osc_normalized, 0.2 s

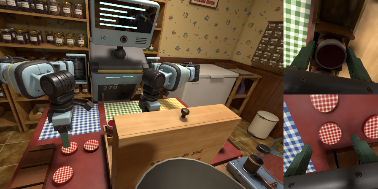R 542 -262 77, 0 0 -100, 100 1 0, 76. L 521 59 78, 0 -1 -100, 100 1 0, 60. Base. Camera 978 -168 468, -83 34 -45, 32 94 11

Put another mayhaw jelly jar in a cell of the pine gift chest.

[0.000, 0.000, 0.000, 0.000, 0.000, 0.000, -0.38, 0.000, 0.000, 0.000, 0.000, 0.000, 0.000, -0.38, 0.000, 0.000, 0.000]
